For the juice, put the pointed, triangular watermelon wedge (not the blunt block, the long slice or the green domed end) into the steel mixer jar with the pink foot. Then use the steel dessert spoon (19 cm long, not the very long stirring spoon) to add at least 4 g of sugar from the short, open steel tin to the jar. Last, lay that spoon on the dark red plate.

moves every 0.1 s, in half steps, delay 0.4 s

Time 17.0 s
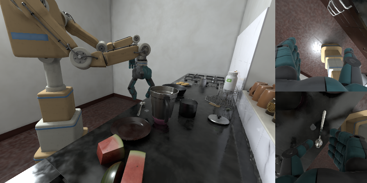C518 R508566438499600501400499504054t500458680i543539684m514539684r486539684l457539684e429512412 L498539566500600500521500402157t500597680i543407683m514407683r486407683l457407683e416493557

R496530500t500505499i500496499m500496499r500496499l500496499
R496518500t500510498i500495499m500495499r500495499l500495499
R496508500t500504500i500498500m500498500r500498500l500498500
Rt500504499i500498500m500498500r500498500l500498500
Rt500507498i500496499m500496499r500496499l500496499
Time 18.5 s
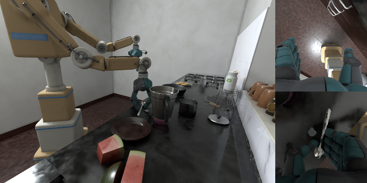C518 R510584438499600500400499505021t500476678i543523682m514523682r486523682l457523682e430512415 L498539566500600500521500402157t500597680i543407683m514407683r486407683l457407683e416493557

Rt500500502i500497501m500497501r500497501l500497501
Rt500502501i500496500m500496500r500496500l500496500
Rt500503501i500495500m500495500r500495500l500495500
Rt500504500i500495500m500495500r500495500l500495500
Rt500499500i500495500m500495500r500495500l500495500
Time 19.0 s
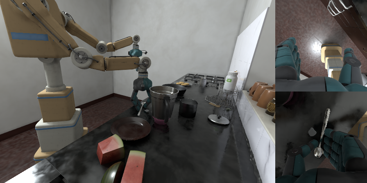C518 R510583438500600500400500505019t500477679i543521683m514521683r486521683l457521683e429512415 L498539566500600500522500402157t500597680i543407683m514407683r486407683l457407683e416493557

Rt500499500i500501500m500495500r500495500l500501500
Rm500494500r500494500
hold
hold
Rm500494500r500494500
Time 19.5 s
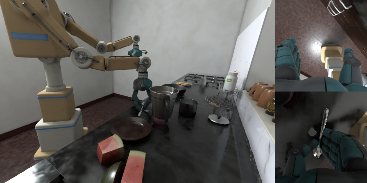C518 R510583438500600500400500505013t500477681i543516684m514516684r486516684l457516684e429512415 L498539566500600500521500402157t500597680i543407683m514407683r486407683l457407683e416493557

hold
hold
R496496503500512500500
R496496507500528500500t500503499i500498499m500498499r500498499l500498499
R495496509501540498500t500506498i500497499m500497499r500497499l500497499
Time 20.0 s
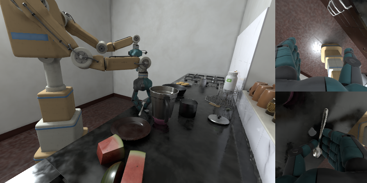C518 R510583438500600500400500505013t500476681i543515684m514515684r486515684l457515684e429512415 L498539566500600500521500402157t500597680i543407683m514407683r486407683l457407683e416493557

R495496509501546498500t500508497i500496498m500496498r500496498l500496498
R495496509500546500500
R496496511500546500500
R496496511501546498500i500497499m500497499r500497499l500497499
R496496511501548498500
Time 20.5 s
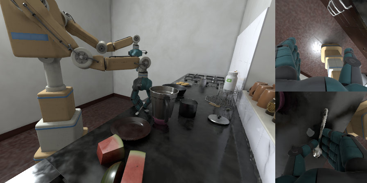C518 R510583439500600500404500527012t500476680i543514684m514514684r486514684l457514684e429512416 L498539566500600500521500402157t500597680i543407683m514407683r486407683l457407683e416493557

R497496510500548500500
R497496510500546500500
R495496509501546498500
R495498509501546498500
R495498509503546499500
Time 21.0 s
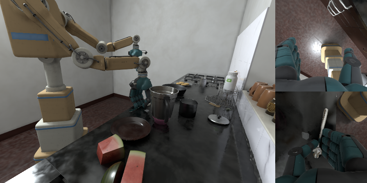C518 R510583442500600500426500567011t500477680i543514683m514514683r486514683l457514683e429512418 L498539566500600500521500402157t500597680i543407683m514407683r486407683l457407683e416493557

R497496510503546499500
R497496510500546500500
R497496510500546500500
R497496510501546498500
R496496507501546498500
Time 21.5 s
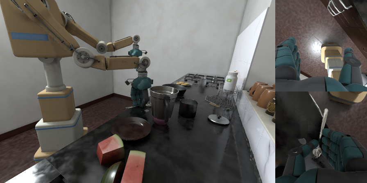C518 R510583444500600500458500591011t500477680i543514683m514514683r486514683l457514683e429512420 L498539566500600500521500402157t500597680i543407683m514407683r486407683l457407683e416493557

R496496507500546500500t500501500
R497496505500548500500t500501500
R497496505500546500500t500502500
R496496503500546500500i500499500m500499500r500499500l500499500
R495496502501544498500
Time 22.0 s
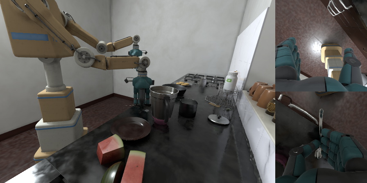C518 R510583447500600500506500600003t500483678i543511683m514511683r486511683l457511683e430511421 L498539566500600500521500402157t500597680i543407683m514407683r486407683l457407683e416493557

R496496500501542498500i500498500m500498500r500498500l500498500
R496496500500534500500t500502500
R496496498500524500500
R496496498500512500500r500498500
Rt500503500i500498500m500498500l500498500
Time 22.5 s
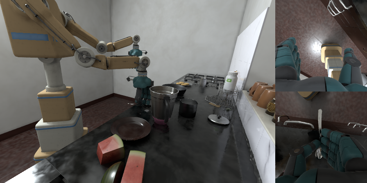C518 R510583448500600500548500588002t500483678i543511683m514511683r486511683l457511683e430511422 L498539566500600500521500402157t500597680i543407683m514407683r486407683l457407683e416493557

Rt500503499
hold
Rt500504499i500498499m500498499r500498499l500498499
R496498500500508500500
R497498501500520500500t500501500i500499500m500499500r500499500l500499500
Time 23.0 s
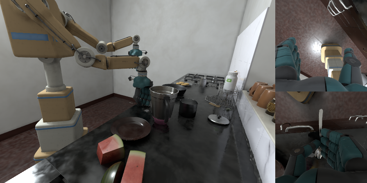C518 R510583448500600499561501579000t500484679i543510683m514510683r486510683l457510683e430511422 L498539566500600500522500402157t500597680i543407683m514407683r486407683l457407683e416493557

R497496501500524500500
R496498498500520500500r500499500
R496498498503514499500t500503499i500498499m500498499r500498499l500498499
Rr500497499
Ri500497499m500497499
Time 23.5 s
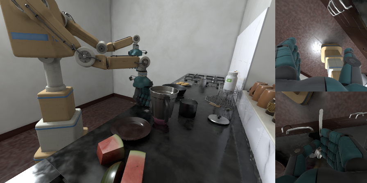C518 R510583449500600499568501573000t500484679i543509683m514509683r486509683l457509683e430511423 L498539566500600500521500402157t500597680i543407683m514407683r486407683l457407683e416493557

hold
hold
Rt500502500i500499500m500499500r500499500l500499500
R496496498t500499500i500501500m500501500r500501500l500501500
R496492498i500502500m500502500r500502500l500502500
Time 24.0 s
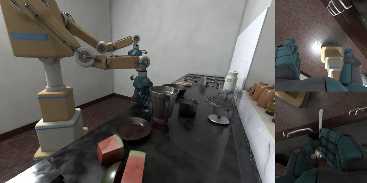C518 R510583449500600500574500567000t500484679i543509683m514509683r486509683l457509683e430511422 L498539566500600500521500402157t500597680i543407683m514407683r486407683l457407683e416493557

R496486498t500498500i500502500m500502500r500502500l500503500
R496474500t500497500i500503500m500503500r500503500l500503500
R496462500501500498500t500495500i500506500m500506500r500506500l500506500
R495452502507498492500t500489500i500512500m500512500r500513500l500512500
R492446502514494487500t500488500i500513500m500513500r500513500l500513500
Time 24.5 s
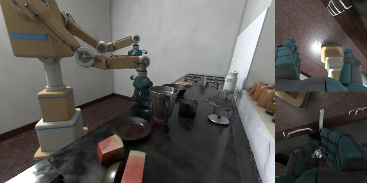C518 R510583448500600500574500568001t500483679i543510683m514510683r486510683l457510683e430511422 L498539566500600500521500402157t500597680i543407683m514407683r486407683l457407683e416493557

R485446503522492478500t500491501i500510500m500510500r500510500l500510500
R479446505528490470500t500495501
R473448503534488464500
R472448505537488459500
R469450506538490457500
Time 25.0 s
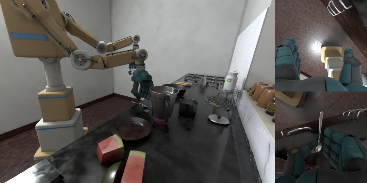C518 R509571449508599508571489569023t500474679i543522683m514522683r486522683l457522683e426515418 L498539566500600500521500402157t500597680i543407683m514407683r486407683l457407683e416493557

R468450508536490456500
R467448507536492456500
R466446508536494456500
R462440507537494454500
R458434506538496452500
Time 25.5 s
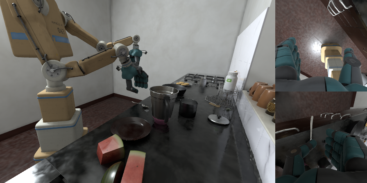C518 R503557451540583539552444564029t500471680i543526683m514526683r486526683l457526683e403527402 L498539566500600500522500402157t500597680i543407683m514407683r486407683l457407683e416493557

R454428504538500452500
R453422506537504454500
R456422505534504459500
R461428504528506465500
R472446501521506475500
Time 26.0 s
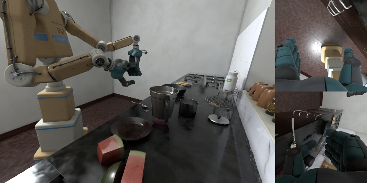C518 R493540453565542563518411541029t500471680i543526683m514526683r486526683l457526683e375531389 L498539566500600500521500402157t500597680i543407683m514407683r486407683l457407683e416493557

R482462499514504483500
R489478499508502490500
R496490498505502496500
R498496499
hold
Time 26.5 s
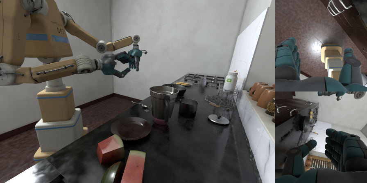C518 R484522454575504565490402518029t500471680i543526683m514526683r486526683l457526683e354531392 L498539566500600500522500402157t500597680i543407683m514407683r486407683l457407683e417492557

hold
hold
hold
R497500501
hold
